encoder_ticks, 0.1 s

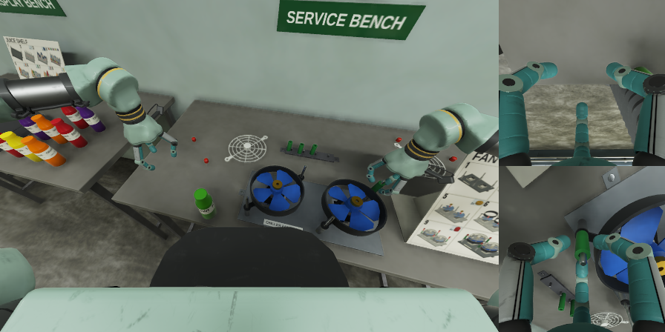R joints 98 78 -104 112 -122 100 78, 395 -436 115, -1 0 -100, -28 96 0, 34, tips 0 -25 146, 22 12 146, -21 12 146. L joints 109 54 -110 110 -111 98 -52, 462 295 175, 0 0 -100, 26 -97 0, 70, tips 0 43 146, 37 -21 146, -38 -21 147. Torso joints 475. Base. Head 0 52. Camera 101 -1 584, 62 0 -79, 0 -100 0
3158,2930,863,3324,663,3185,2930,34,0,-25,146,22,12,146,-21,12,146,3288,2666,793,3294,782,3166,1453,70,0,43,146,37,-21,146,-38,-21,147,475,0,0,2048,2049,2636

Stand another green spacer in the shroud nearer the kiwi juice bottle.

3206,2931,848,3326,669,3220,2914,35,0,-25,146,23,13,146,-22,13,146,3290,2666,793,3294,782,3168,1453,70,0,43,146,37,-21,146,-37,-21,146,474,0,0,2048,2049,2636
